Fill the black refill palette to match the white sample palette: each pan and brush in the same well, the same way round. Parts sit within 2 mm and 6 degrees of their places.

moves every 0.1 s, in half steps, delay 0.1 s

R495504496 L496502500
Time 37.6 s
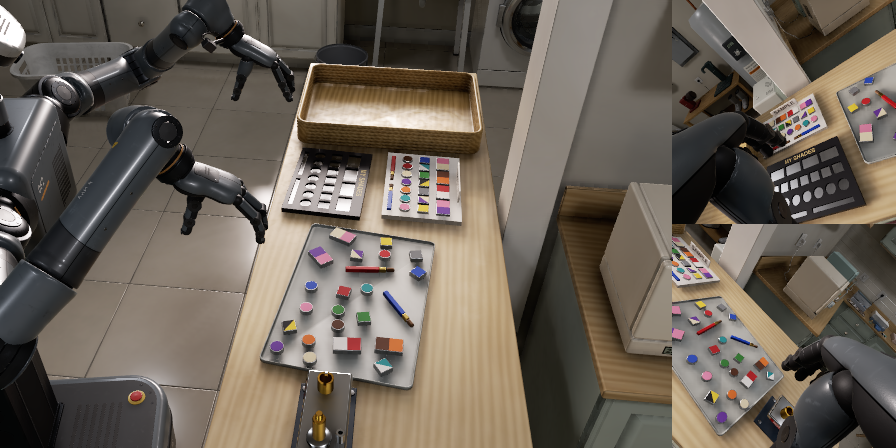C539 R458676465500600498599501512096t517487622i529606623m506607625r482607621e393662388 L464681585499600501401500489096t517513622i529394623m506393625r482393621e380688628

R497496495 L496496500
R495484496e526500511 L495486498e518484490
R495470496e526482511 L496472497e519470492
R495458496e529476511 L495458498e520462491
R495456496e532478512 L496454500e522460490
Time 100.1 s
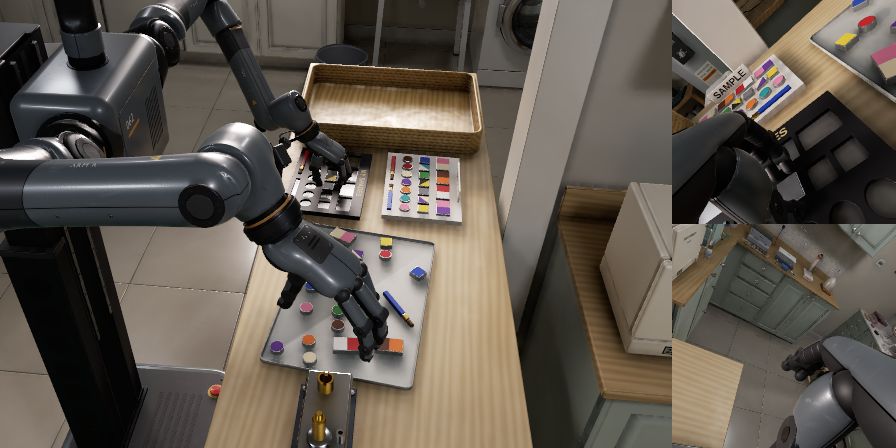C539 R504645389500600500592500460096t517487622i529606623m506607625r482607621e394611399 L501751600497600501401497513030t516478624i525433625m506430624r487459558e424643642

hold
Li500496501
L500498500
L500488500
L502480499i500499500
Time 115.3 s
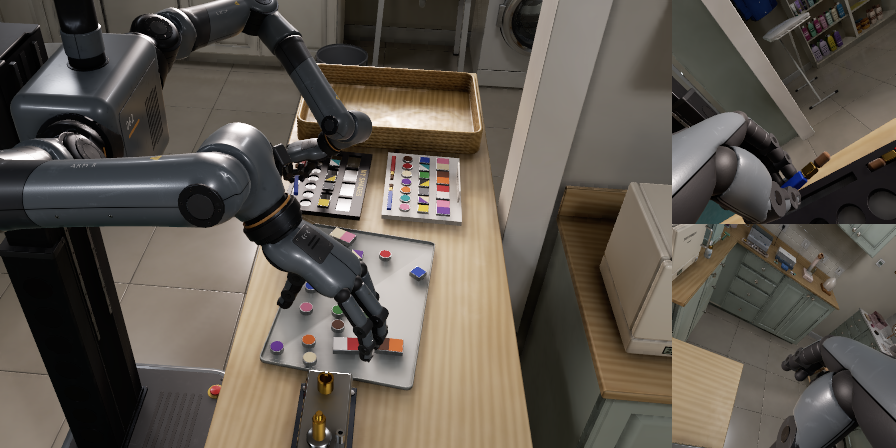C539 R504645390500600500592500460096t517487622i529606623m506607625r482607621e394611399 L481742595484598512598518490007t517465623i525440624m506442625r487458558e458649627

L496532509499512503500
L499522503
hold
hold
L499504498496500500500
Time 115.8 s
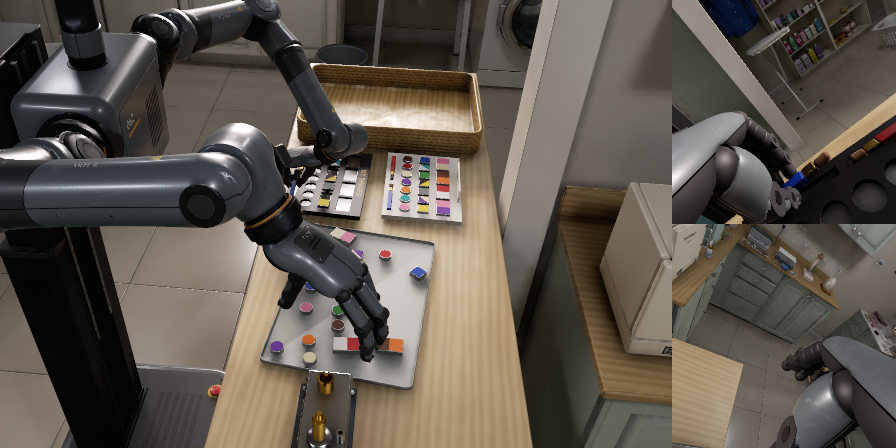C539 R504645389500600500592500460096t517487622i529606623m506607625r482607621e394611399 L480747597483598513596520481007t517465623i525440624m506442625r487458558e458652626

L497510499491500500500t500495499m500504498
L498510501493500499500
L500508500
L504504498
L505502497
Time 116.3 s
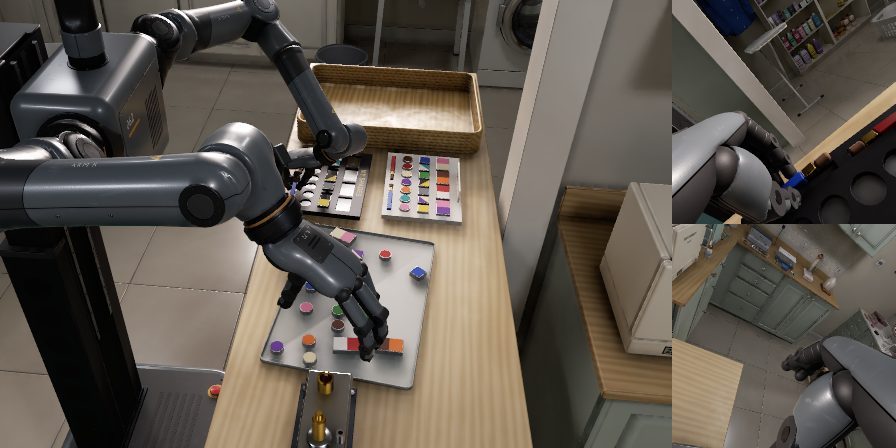C539 R504645390500600500592500460096t517487622i529606623m506607625r482607621e394611399 L480750597483598508596519480007t517465624i525440624m506442624r487458558e458653627

L503502496500500496500
L497502495499502489500
L494502497496502484500
L494502501495502482500t500495499i500502500m500503499
L495502503495502482500t500498500i500501500m500501500
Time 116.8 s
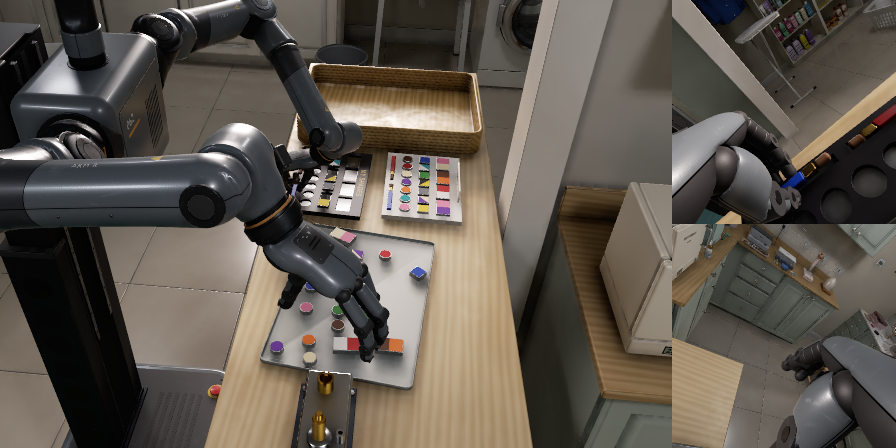C539 R504645389500600500592500460096t517487622i529606623m506607625r482607621e394611399 L480750596492599507597510479007t517465624i525440624m506442624r487458558e456652628

L494502501496502484500t500501500i500499500m500499500
L496502500499500489500t500501500m500499500
Lt500502500i500498500m500498500
Lt500503500i500497500m500497500
Lm500497500
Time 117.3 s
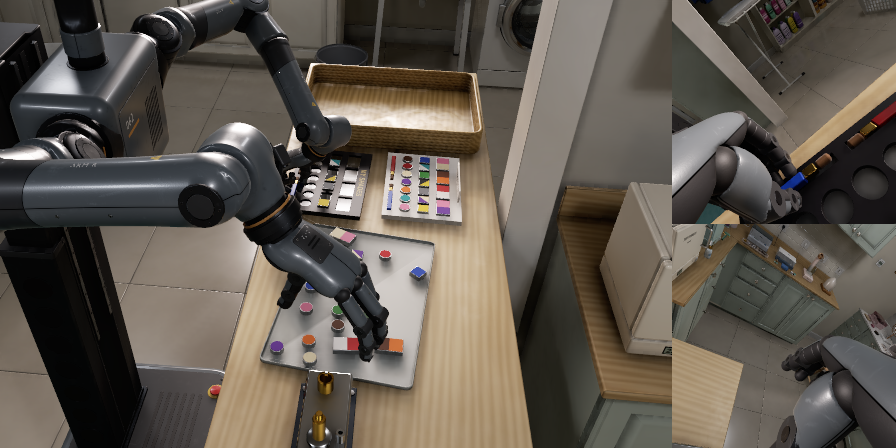C539 R504645389500600500592500460096t517487622i529606623m506607625r482607621e394611399 L479751596501600505598500478011t517467624i525438624m506441624r487458558e452649631

Li500500499m500497500
Li500501500
Lm500499500
L500498500i500501500
L500488500
L500478500t500501500r500501503
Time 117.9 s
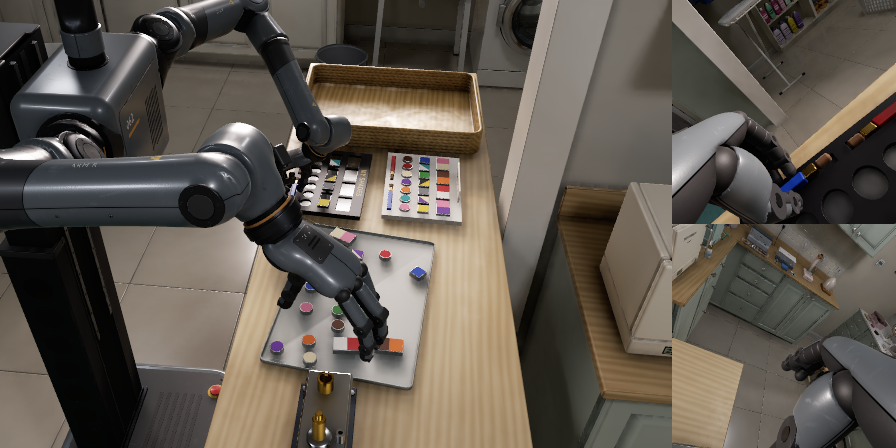C539 R504645389500600500592500460096t517487622i529606623m506607625r482607621e394611399 L479750596501600505598500478015t517469624i525438624m506438624r487458558e452649631

L500482500i500499500m500499500r500501505
Lr500501505
Lr500501505
Lr500501504
L500498500
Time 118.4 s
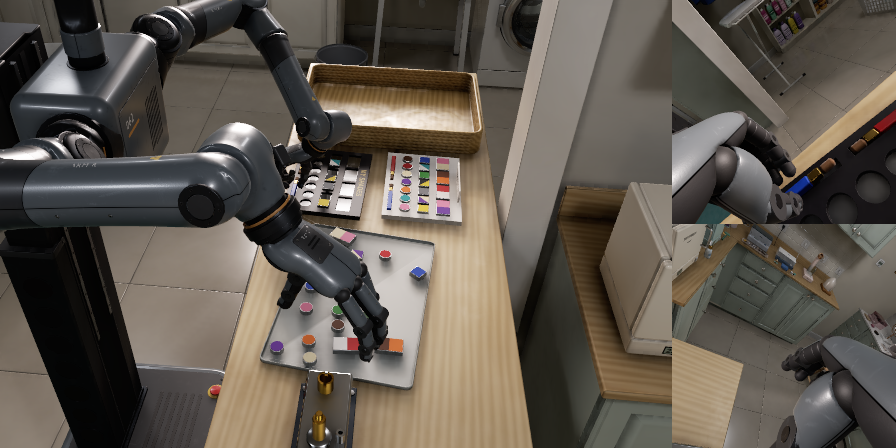C539 R504645389500600500592500460096t517487622i529606623m506607625r482607621e394611399 L479747596501600504598500478016t517470624i525437624m506437624r487460564e451647632

L498488501r500500502
L499478498
L502468483498500501500
L502462462
L504476436496502500500
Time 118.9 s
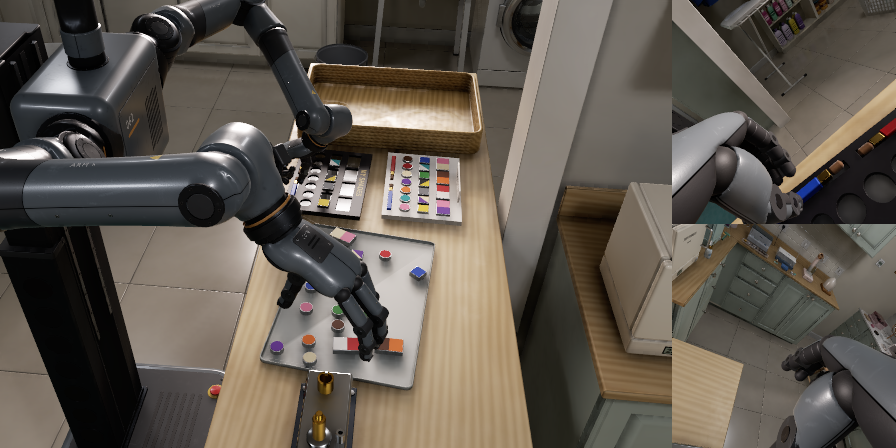C539 R504645390500600500592500460096t517487622i529606623m506607625r482607621e394611399 L480742593501600504598500478016t517470624i525437624m506437624r487460567e450646632

L503496418494502501500e538512474
L504520429496500500500e539520472
L504536452
L501536477498500501500
L500526496
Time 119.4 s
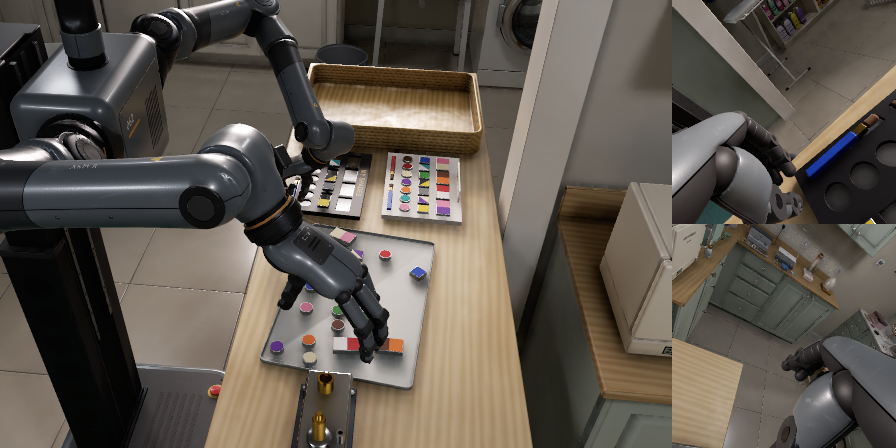C539 R504646389500600500592500460096t517487622i529606623m506607625r482607621e394611399 L481745576501600501597499477016t517470624i525437624m506437624r487460567e458650626

L499520503
L501514502
L500506504
L500502509
L501500511
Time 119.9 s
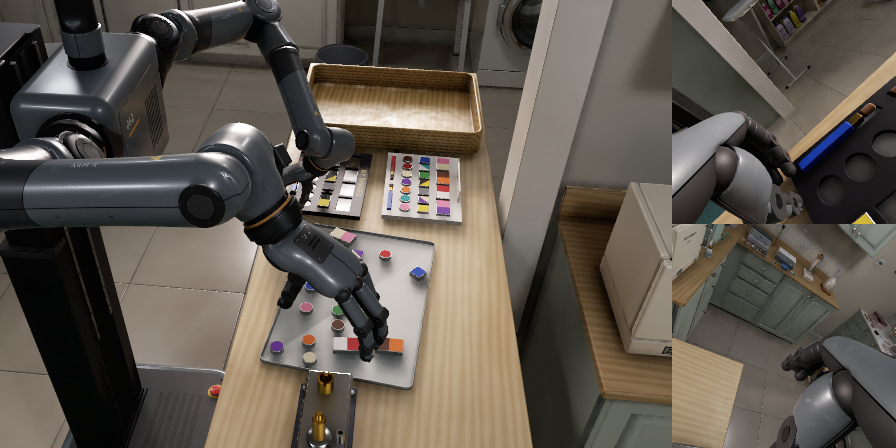C539 R504645389500600500592500460096t517487622i529606623m506607625r482607621e394611399 L481749577501600500597499477016t517470624i525437624m506437624r487460567e459653625

L500498509
L501490506
L501480506
L500480530
L500486559
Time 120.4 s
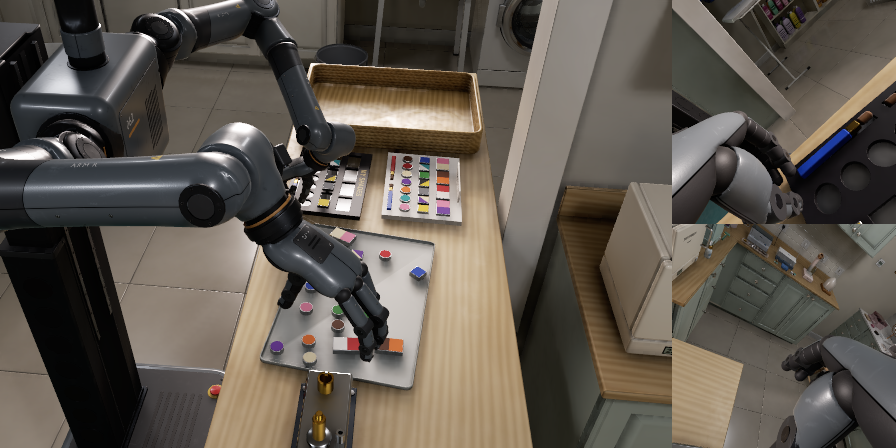C539 R504645389500600500592500460096t517487622i529606623m506607625r482607621e394611399 L481746580501600500597499477016t517470624i525437624m506437624r487460567e458651627

L501490572
L501490568
L500494541
L501498513500500500500
hold
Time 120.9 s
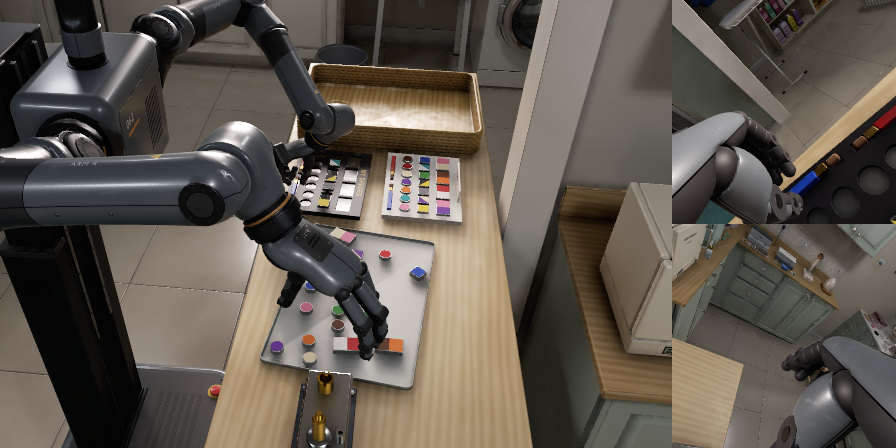C539 R504645390500600500592500460096t517487622i529606623m506607625r482607621e394611399 L481744595501600500597499477016t517470624i525437624m506437624r487460567e450646632

hold
L501486497
L500474491
L498478460e515492490
L497492428
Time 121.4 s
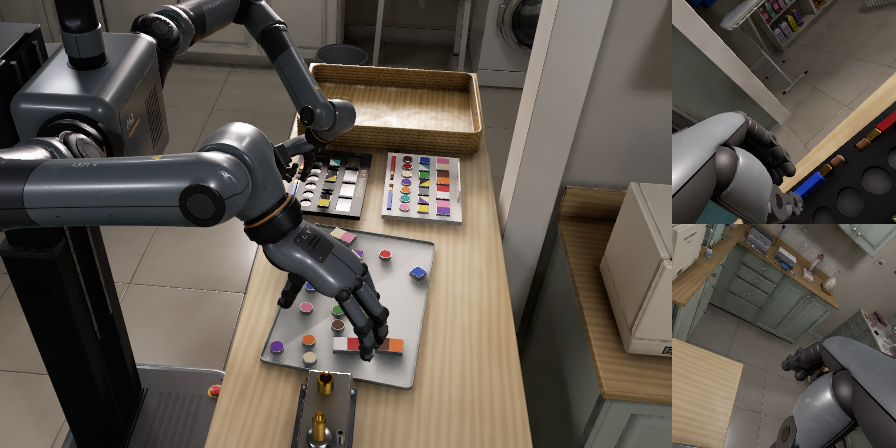C539 R504645390500600500592500460096t517487622i529606623m506607625r482607621e394611399 L481740593501600500597499478016t517470624i525437624m506437624r487460567e450645633

L498514421
L498532430
L498538460
L500534488
L498524501
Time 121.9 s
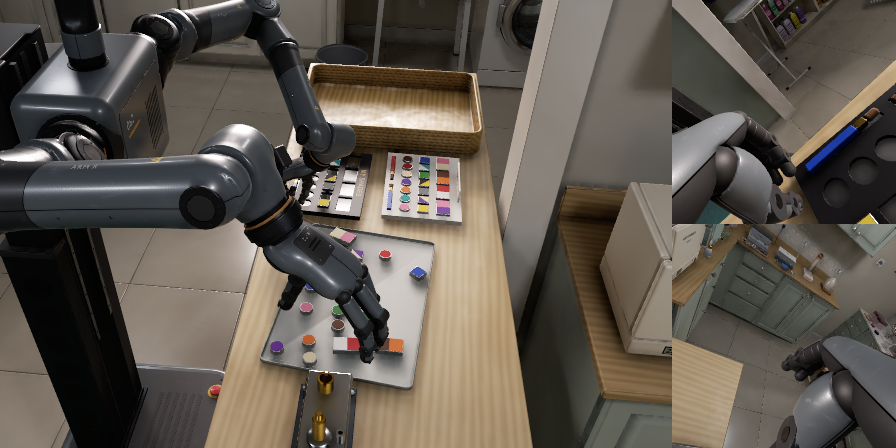C539 R504646389500600500592500460096t517487622i529606623m506607625r482607621e394611399 L481746576500600500597500477016t517470624i525437624m506437624r487460567e459651626

L499514503
L500506504
L501502506
L502500508
L502498508
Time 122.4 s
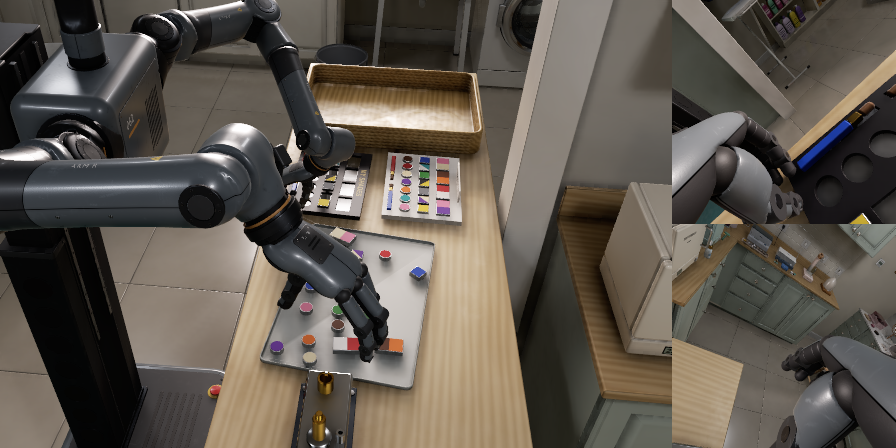C539 R504645389500600500592500460096t517487622i529606623m506607625r482607621e394611399 L481749578501600500597499477016t517470624i525437624m506437624r487460567e459653626

L500490504
L499480507
L500480530
L499486557
L501490572e471470523
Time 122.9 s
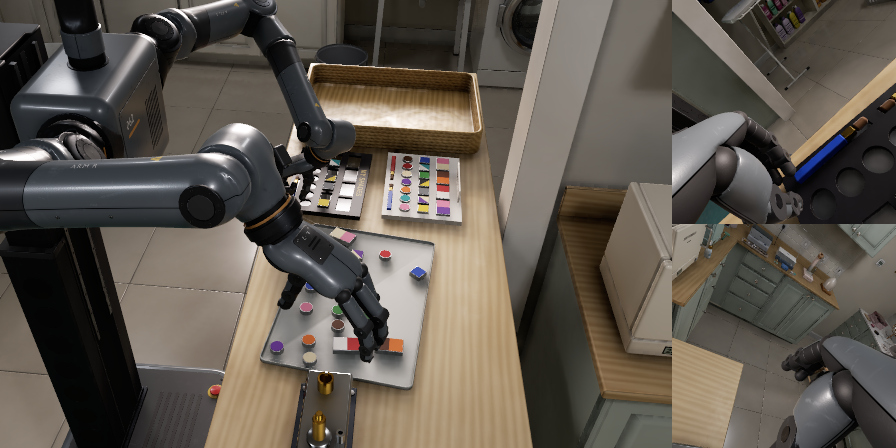C539 R504645389500600500592500460096t517487622i529606623m506607625r482607621e394611399 L481746583501600500597499477016t517470624i525437624m506437624r487460567e457650628

L502490570e472472520
L502494542
hold
hold
hold
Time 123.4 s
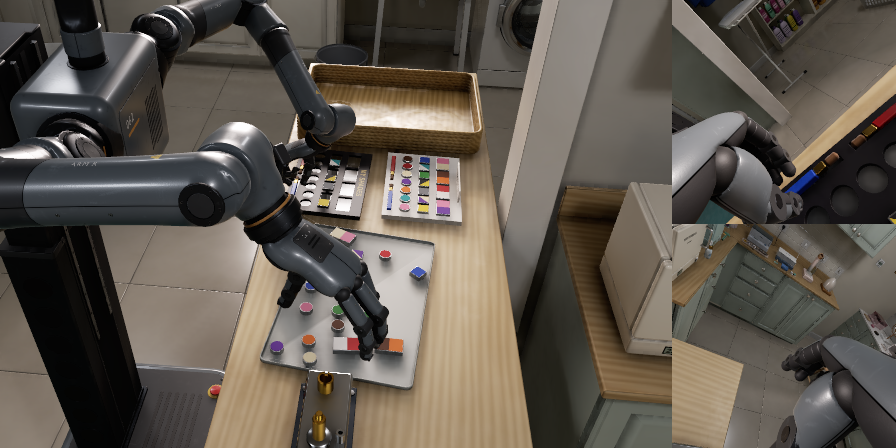C539 R504645390500600500592500460096t517487622i529606623m506607625r482607621e394611399 L481744594501600500597499477016t517470624i525437624m506437624r487460567e451645632

Li500499501
Lt500504500i501493502m500503498
Lt500517502i502480503m500514486
Lt500532501i503467501m500518470
Lt500536498i503469498m500515460
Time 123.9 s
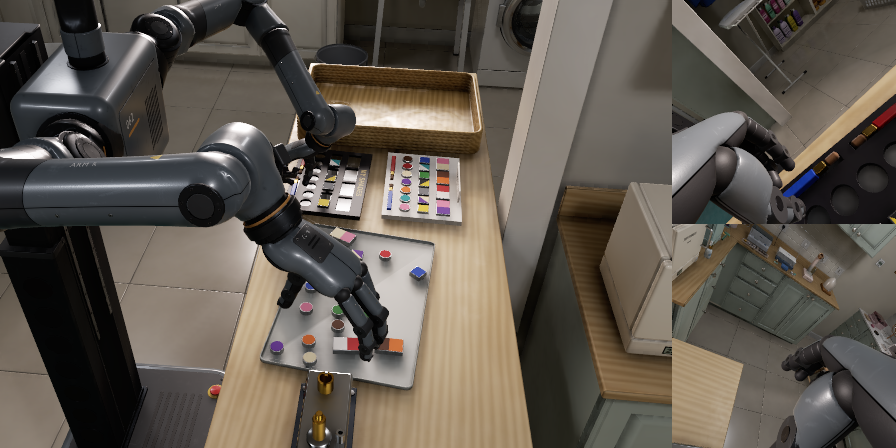C539 R504645390500600500592500460096t517487622i529606623m506607625r482607621e394611399 L481744594501600500597499477028t517480625i526423627m506446615r487460567e451646632

Lt500527496i502478496m500506467
Lm500500482
Lm500500493
hold
L498500501500498500500t500498500i499507501m500500499
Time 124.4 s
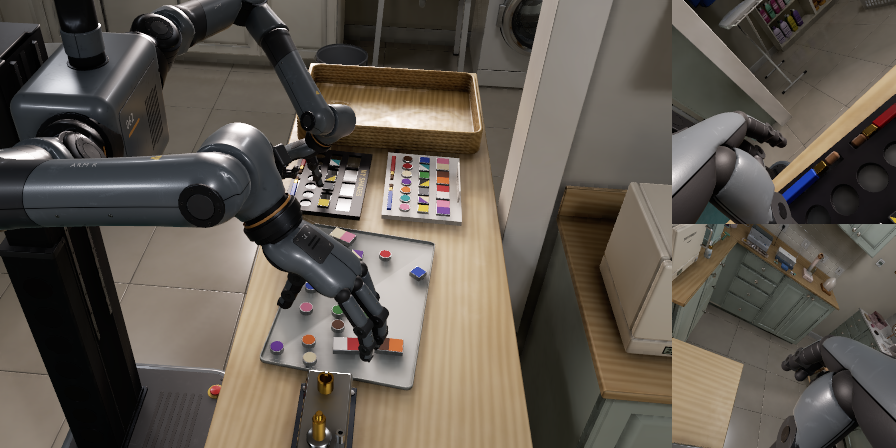C539 R504645389500600500592500460096t517487622i529606623m506607625r482607621e394611399 L481744594501600500597499477070t517512622i529395624m506456576r487460567e451646632

L491508505500488500500t500493501i499512501
L486514508501480502500t500488502i499515499
L488512507501486502500t500486499i499512494
L494508501t500486493i499512487
L499522498t500488488i499511486
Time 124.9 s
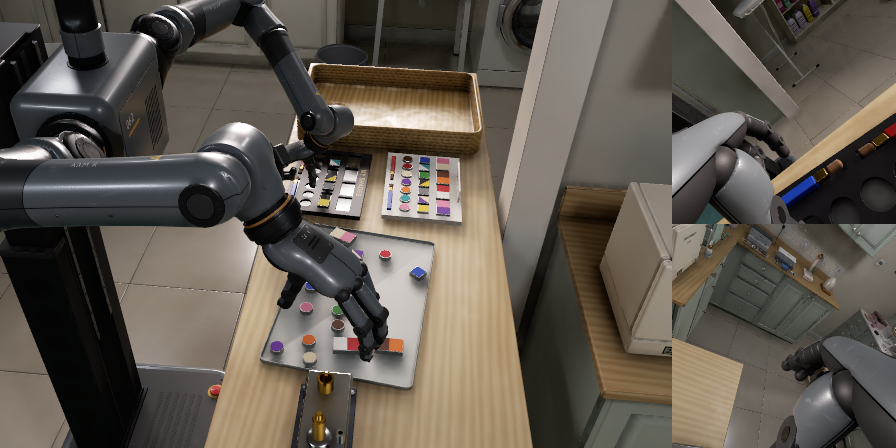C539 R504645390500600500592500460096t517487622i529606623m506607625r482607621e394611399 L479747595500600500599500487046t517498623i527414621m506456575r487460567e450646633

L500538500t500488486i499511490
L500536500t500489490i499511496
L500526500t500489495i499507499
L500516500t500491498i499505500
L500510500t500497500i500503500
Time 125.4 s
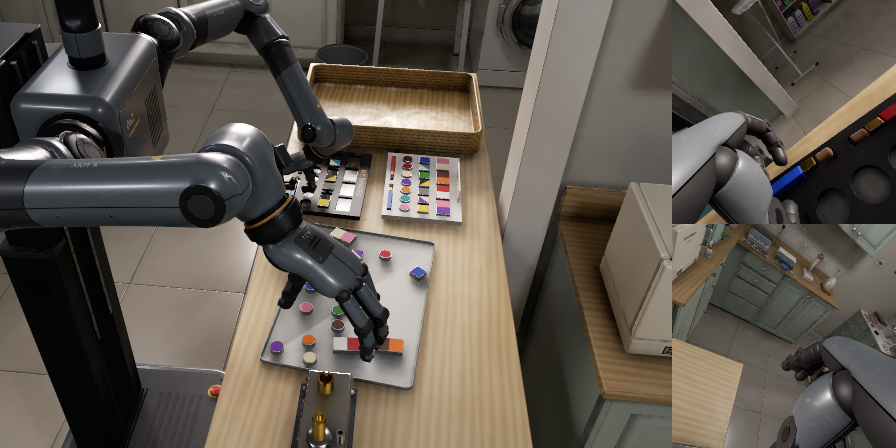C539 R504645390500600500592500460096t517487622i529606623m506607625r482607621e394611399 L479754595500600501599500487020t517480608i526430609m506456575r487460567e452650631

L500504500t500499500
Lt500499500
Lt500497500i500503500
Lt500496500i499505500
Lt500496500
Lt500496500i499505500
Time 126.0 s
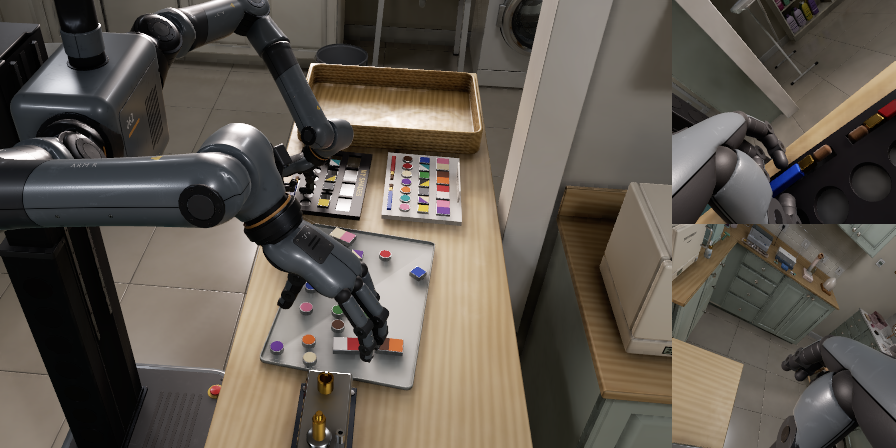C539 R504645389500600500592500460096t517487622i529606623m506607625r482607621e394611399 L479755595500600501599500487012t517475607i526435609m506456575r487460567e452651631

Li499505500
Lt500497500
Lt500497500i500505500
Lt500497500i500505500
Lt500497500i500505500
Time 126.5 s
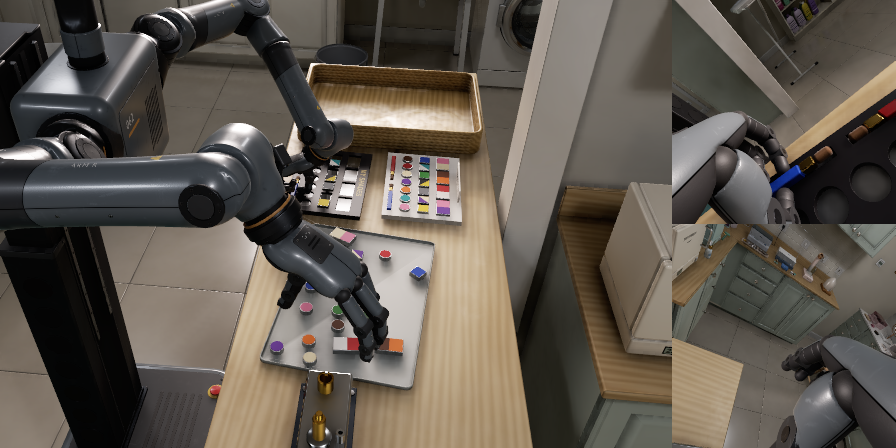C539 R504645389500600500592500460096t517487622i529606623m506607625r482607621e394611399 L479755595500600501599500487004t517470607i525442609m506456575r487460567e452651631

Lt500500499i500500499
Lt501498498i500502498m500500498r500500498
Lt501497498i500503497m500500497r500500497
Lm500500497
Lt501496499i500504499m500500497r500500497
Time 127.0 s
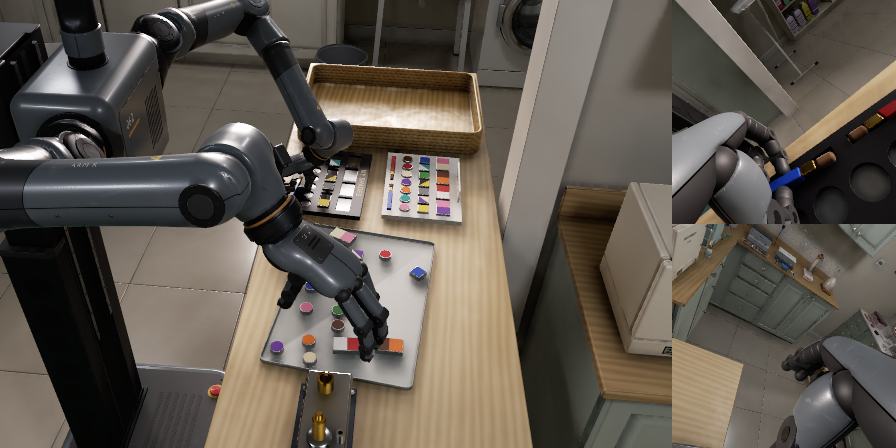C539 R504645389500600500592500460096t517487622i529606623m506607625r482607621e394611399 L479755595500600501599500487001t517468607i525445608m506456573r487460565e452651631

Lm500500497r500500497
Lm500500497
Lt501495499i500504498m500500497r500500497
Lm500500497
hold
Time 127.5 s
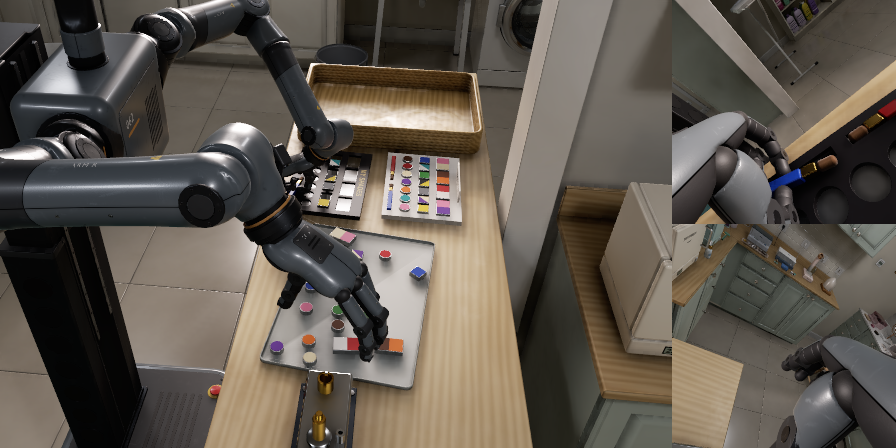C539 R504645389500600500592500460096t517487622i529606623m506607625r482607621e394611399 L479755595500600501599500487001t517468607i525445608m506456569r487460561e452651631

Lm500500497r500499498
L500496500
L500490500
L500484500i500505498m500499498r500499498
L500480500
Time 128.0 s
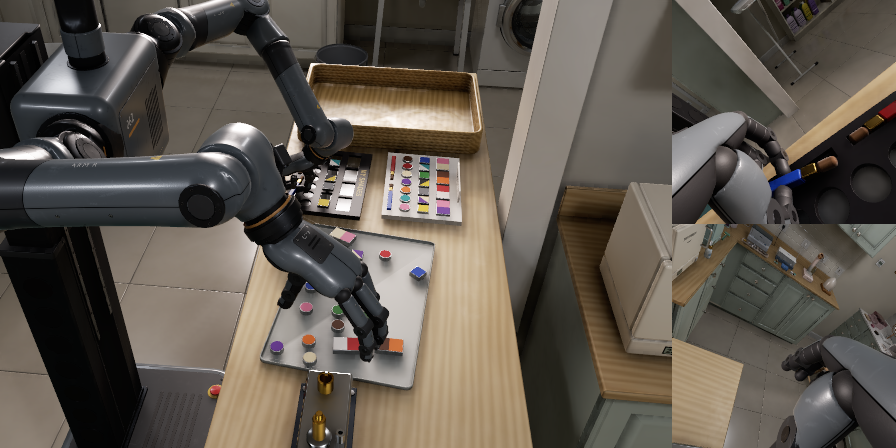C539 R504645389500600500592500460096t517487622i529606623m506607625r482607621e394611399 L479754595500600501599500487000t517467607i525445609m506456565r487459558e452651631

L500476500
L500474500
L500482500
hold
hold
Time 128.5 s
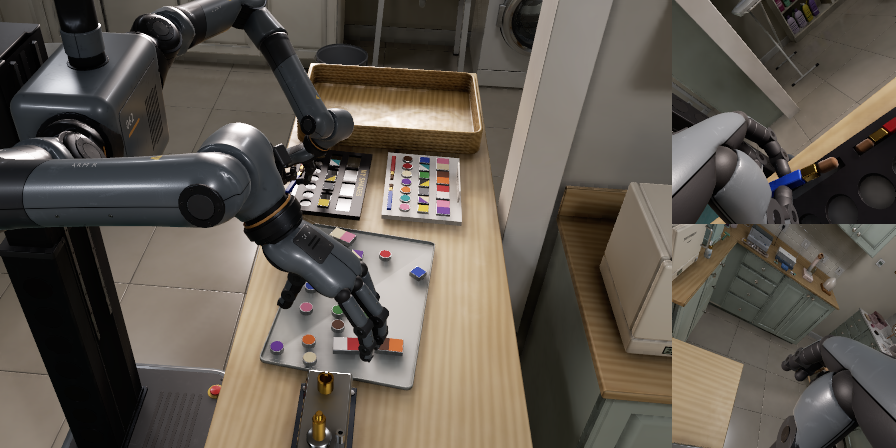C539 R504645389500600500592500460096t517487622i529606623m506607625r482607621e394611399 L479748595500600500599500487001t517467607i525446609m506455563r487458556e450647633

hold
L505476493
L510456481
L518462467
L527478453
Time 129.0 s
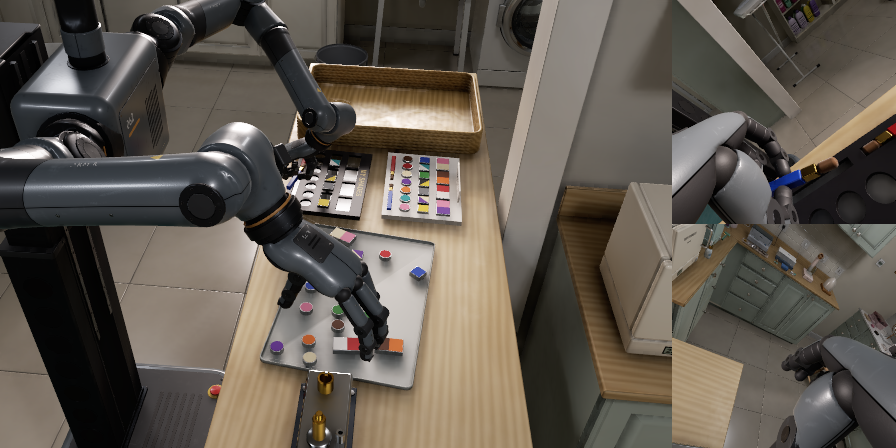C539 R504645390500600500592500460096t517487622i529606623m506607625r482607621e394611399 L481743592500600500599500487001t517467607i525446609m506455563r486458556e450646633

L533486448e538506474
L533488448
L530492447
L532498446
L532500446
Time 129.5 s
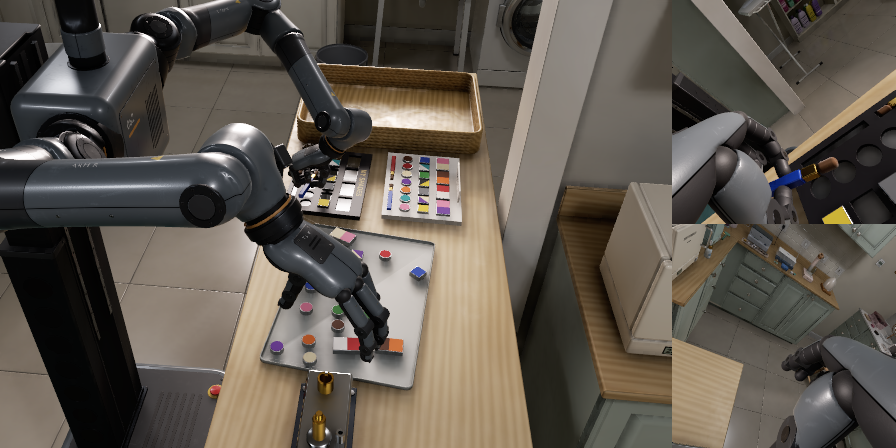C539 R504645389500600500592500460096t517487622i529606623m506607625r482607621e394611399 L489739578500600501599500487001t517467607i525446609m506455563r487458556e459648626

L532500446
L532500446
L532500446
L532500446e532506458
L532500446
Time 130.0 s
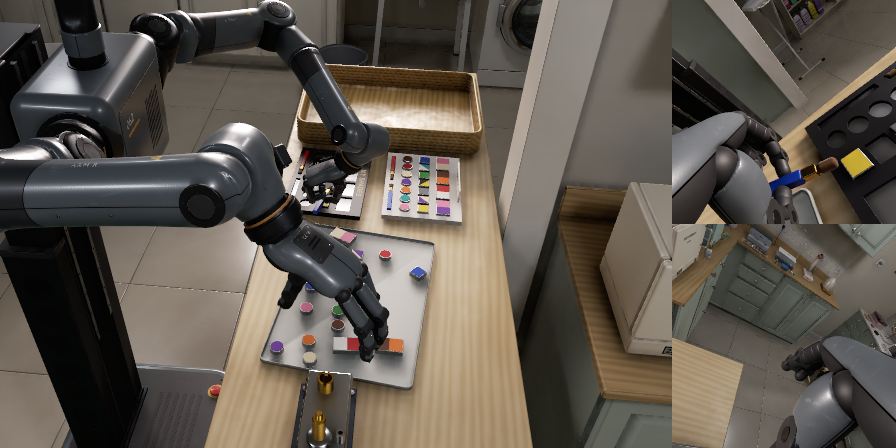C539 R504645389500600500592500460096t517487622i529606623m506607625r482607621e394611399 L498740563500600501599500487001t517467607i525446609m506455563r486458556e469653615

L532500446499500498500
L531500444
L532500446
L532500446
L532500446
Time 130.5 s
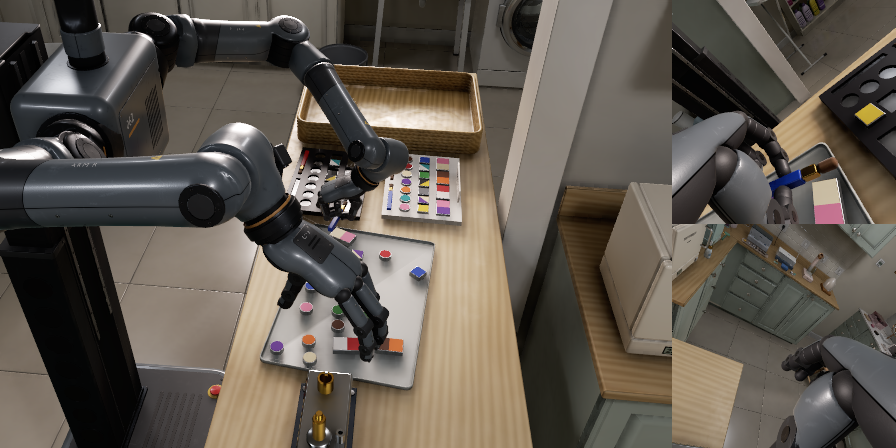C539 R504645389500600500592500460096t517487622i529606623m506607625r482607621e394611399 L507740548500600501599500487001t517467607i525446609m506455563r486458556e477656601

L532500446
L532498446
L532500446e516504434
L532500446
L532500446500500500500
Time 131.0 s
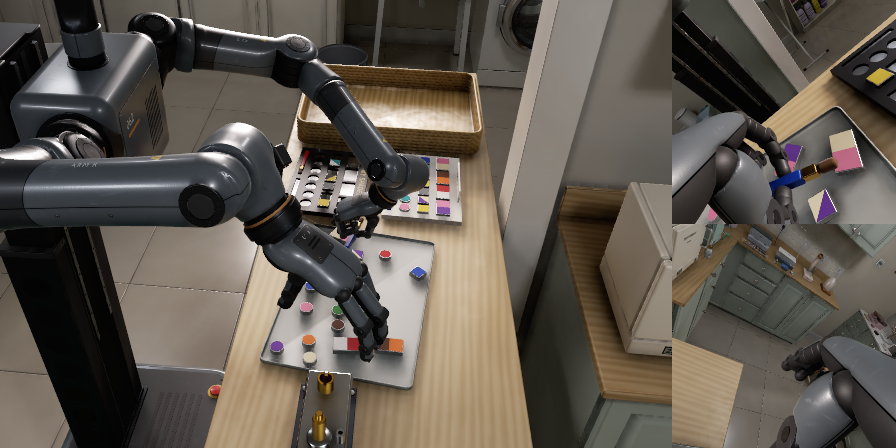C539 R504645389500600500592500460096t517487622i529606623m506607625r482607621e394611399 L517740533500600501599500487001t517467607i525446609m506455563r486458556e482660584

L530500447
L530500447
L529500450
L530502454499500498500
L520502466
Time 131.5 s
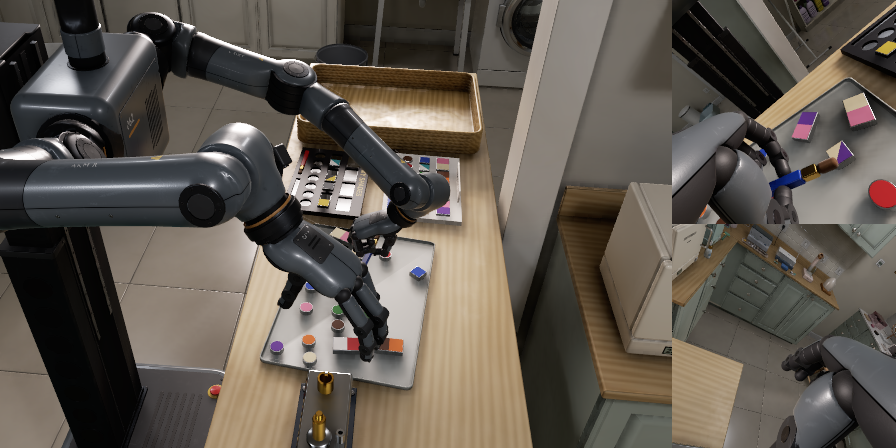C539 R504645389500600500592500460096t517487622i529606623m506607625r482607621e394611399 L525740519500600500599500487001t517467607i525446609m506455563r486458556e482663561

hold
hold
hold
hold
hold
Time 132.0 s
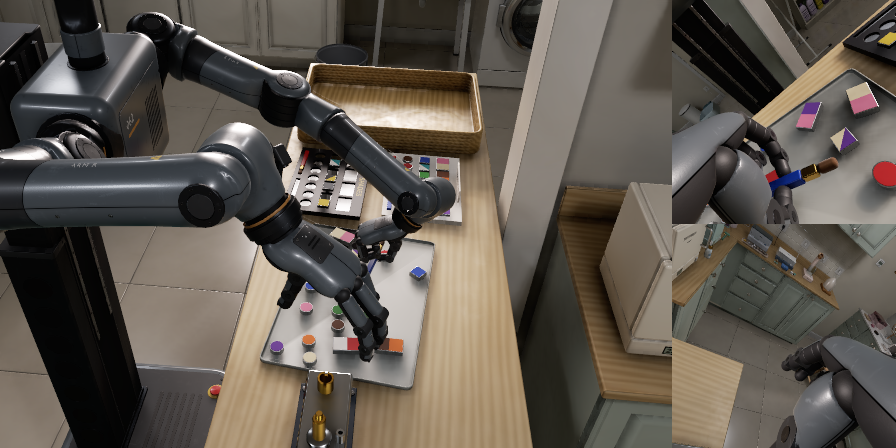C539 R504645390500600500592500460096t517487622i529606623m506607625r482607621e394611399 L527740516501600500599499487001t517467607i525446609m506455563r486458556e480664550

hold
R500504500 L500498500
R501510502e500510500 Le503506505
R499518503e498516501 L500498500e506510511
R498526501e500528504 Le510512522
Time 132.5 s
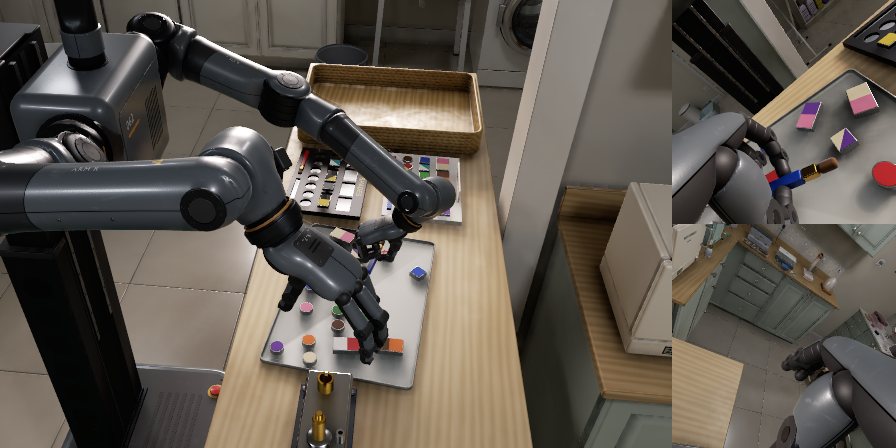C539 R504647390500600500592500460096t517487622i529606623m506607625r482607621e394612398 L527740516501600500599499487001t517467607i525446609m506455563r486458556e480664551

R499532498e501538502 Le513516527
R502534499e500538500 L501496502e511518524
R500536500e500534500 Le508518519
R498538501e498532501 Le506516515
R498536501e501542502 Le506522515
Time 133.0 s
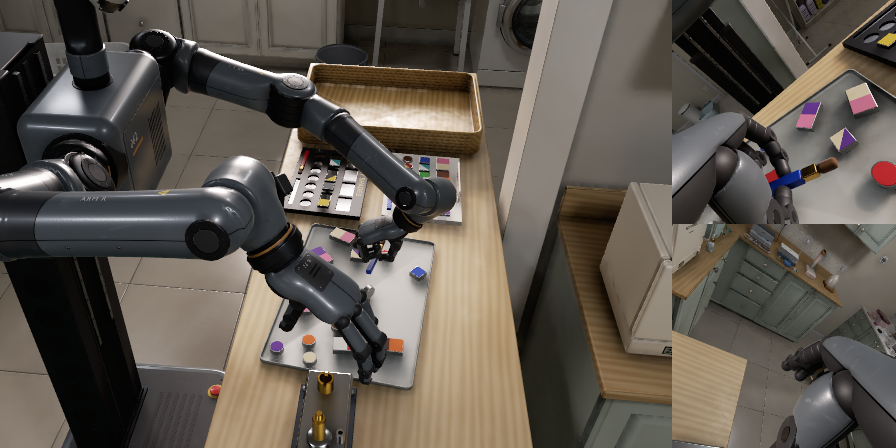C539 R504657389500600500592500460096t517487622i529606623m506607625r482607621e394620398 L527739516501600500599499487001t517467607i525446609m506455563r486458556e482668557

R500524500e501532502 Le506518511
R501522502e500520509 L499502498e505514509
R498528501e501532506 Le505516509
R500518500e501530502 Le504512507
R500512500e500518500
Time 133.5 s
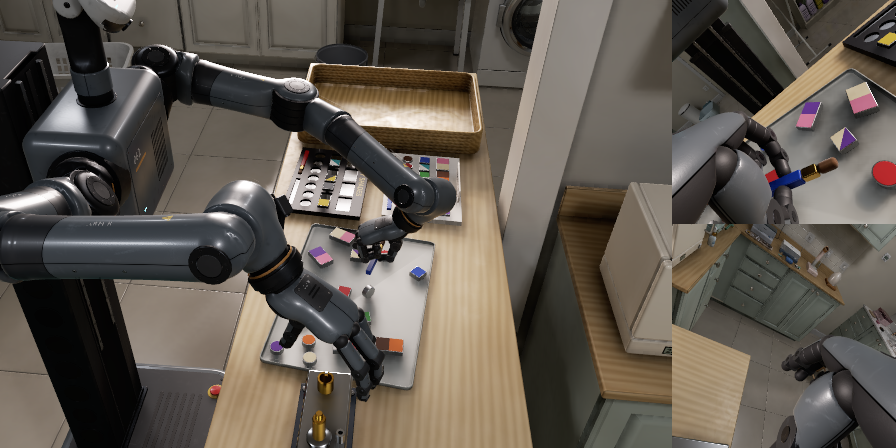C539 R504664390500600500592500460096t517487622i529606623m506607625r482607621e394629399 L527740516501600500599499487001t517467607i525446609m506455563r486458556e484672560

R500506500
hold
L499502503501500502500
hold
hold
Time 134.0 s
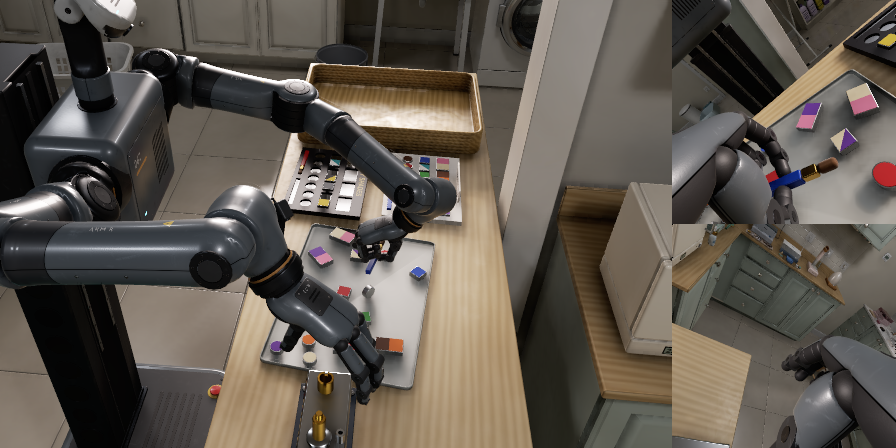C539 R504665390500600500592500460096t517487622i529606623m506607625r482607621e394631399 L527740516500600501599500487001t517467607i525446609m506455563r486458556e484673561

L507500485
L518500470
L524496464498500496500e474514398
L512500475499500498500e472518420
L499506494503500501500e480512459
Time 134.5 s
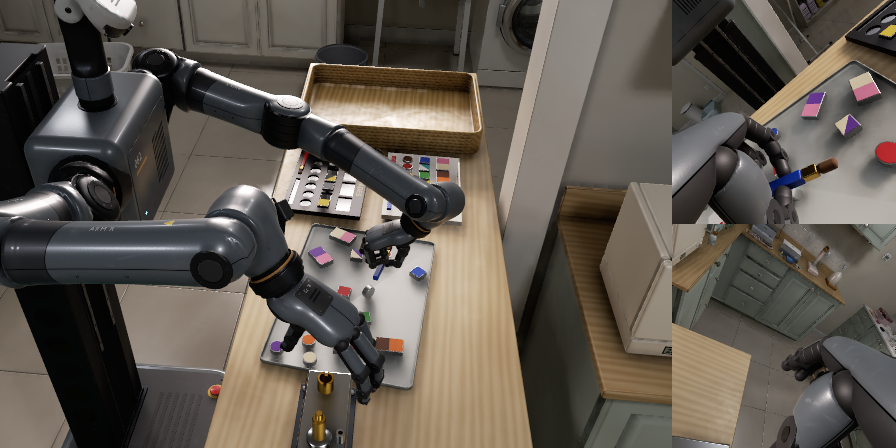C539 R504665389500600500592500460096t517487622i529606623m506607625r482607621e394631399 L531739510501600499599499487001t517467607i525446609m506455563r487458556e480675547

L499504503e493504488
hold
hold
hold
hold
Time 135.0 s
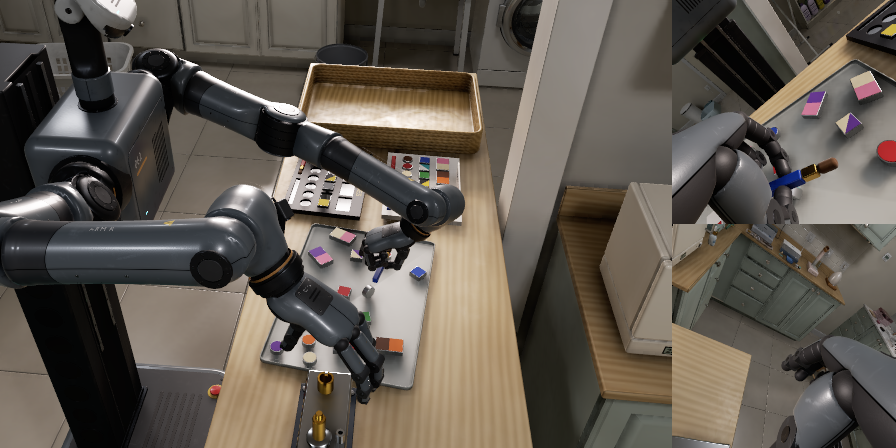C539 R504665390500600500592500460096t517487622i529606623m506607625r482607621e394631399 L530740510500600501599500487001t517467607i525446609m506455563r486458556e478676541

hold
hold
hold
hold
hold
hold
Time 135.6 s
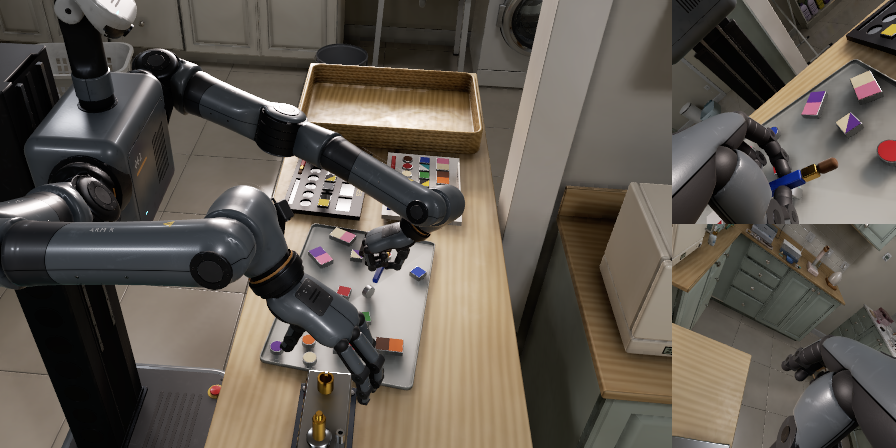C539 R504665389500600500592500460096t517487622i529606623m506607625r482607621e394631399 L531740510501600501599499487001t517467607i525446609m506455563r486458556e478676541

L500498500
hold
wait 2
L499500498
hold
hold
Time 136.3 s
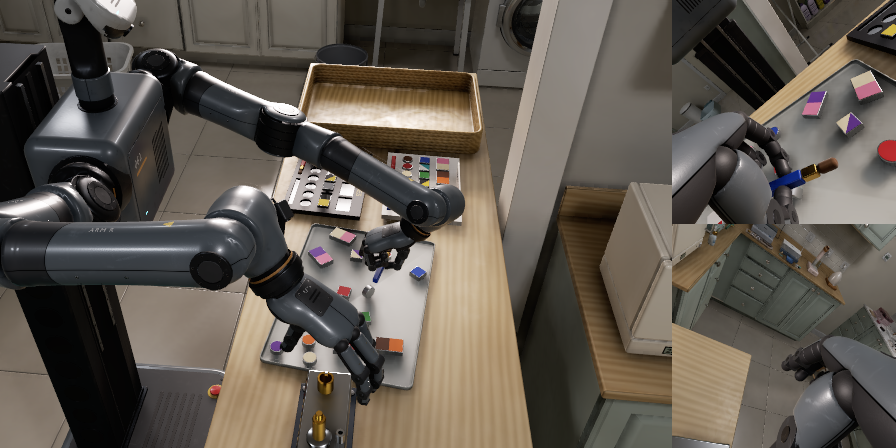C539 R504665389500600500592500460096t517487622i529606623m506607625r482607621e394631399 L530740510501600501599500487001t517467607i525446609m506455563r486458556e478676541

hold
L504504507500476500500e515506531
L509510513500454500500
L512514518498446501500t502496499i500505496r500499500
L512514518498446501500
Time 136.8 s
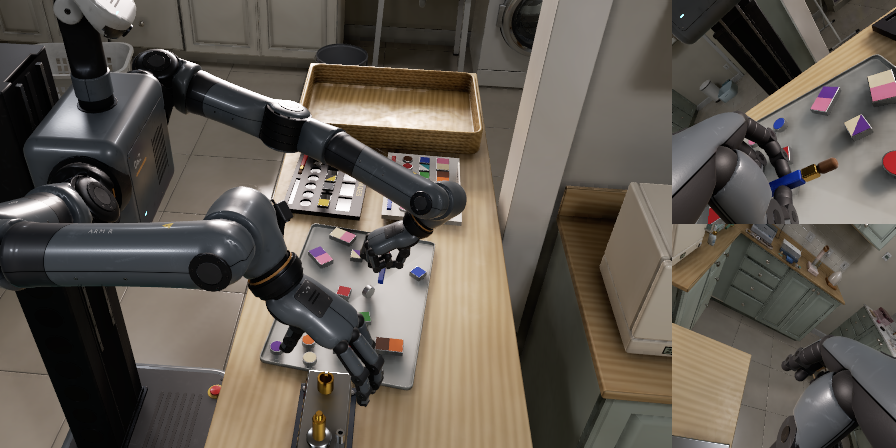C539 R504665389500600500592500460096t517487622i529606623m506607625r482607621e394631399 L532741511501600501600499509001t517468607i525446609m506455563r486458556e480677547

L511514517500446500500
L510514515499446498500
L510514515499446498500
L510514518498446501500e496522575
L510514518498446501500e492518573
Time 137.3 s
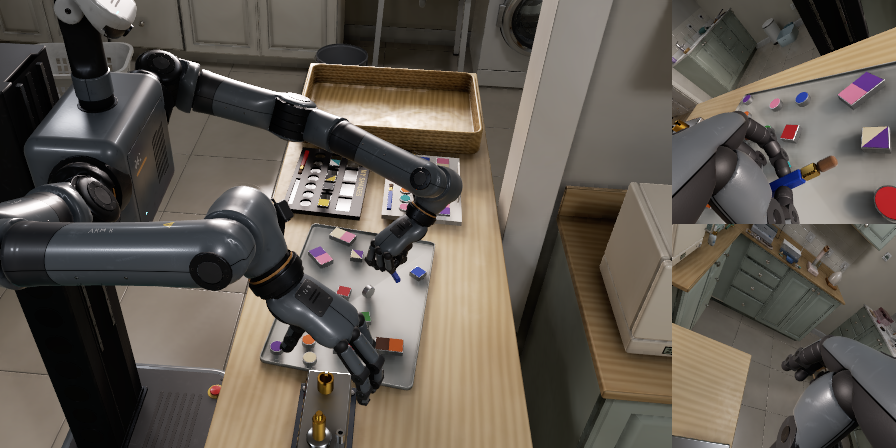C539 R504665389500600500592500460096t517487622i529606623m506607625r482607621e394631399 L535745515501600501582499557001t517468607i525446608m506455563r486457556e482684568

L510516515497450499500e491518567
L507528508497470499500
L502542504
L500540500
L500530500
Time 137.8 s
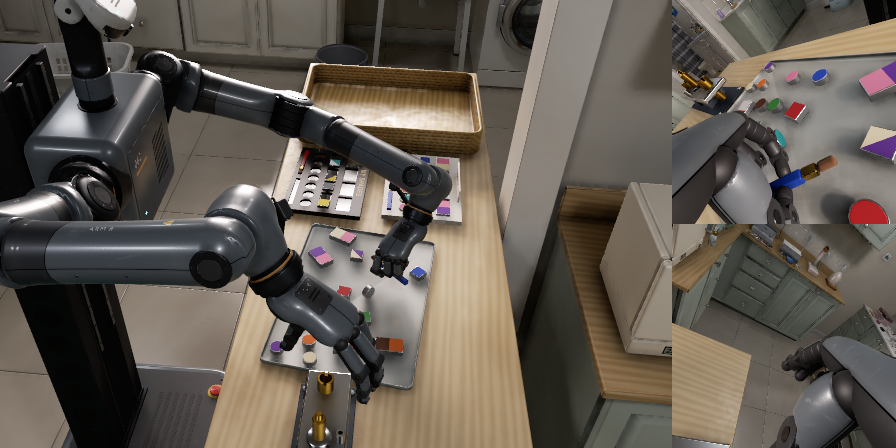C539 R504665390500600500592500460096t517487622i529606623m506607625r482607621e394631399 L536753518500600500562500578001t517468607i525446608m506455563r486457556e480689579

L498522501
L498516501t501497499i500504498
Lt500499500i500501500
L500502500t500501500i500499500
Lt500501500i500499500
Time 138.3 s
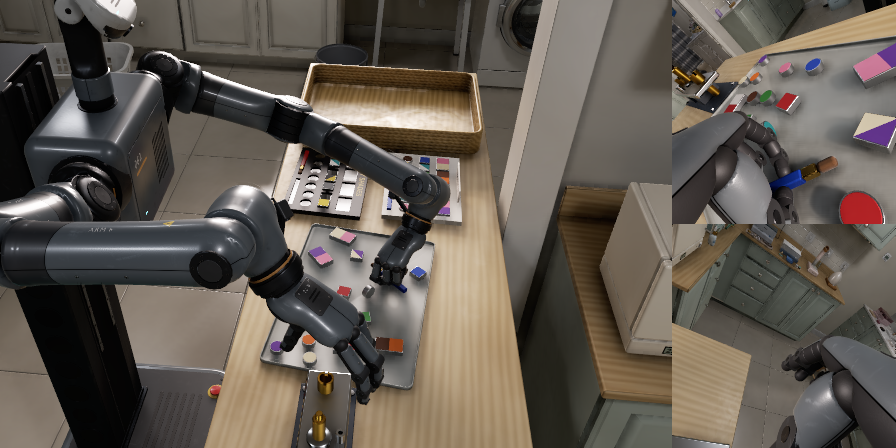C539 R504665390500600500592500460096t517487622i529606623m506607625r482607621e394631399 L536757518500600500562500578002t517468608i525445609m506455563r486457556e480691577

Lt500502500i500498500
Lt500503500i500498500
Lt500506501i501493499m500500502r500501502
Lt501505500i501493500m500501505r500501505
Lm500500506r500501505
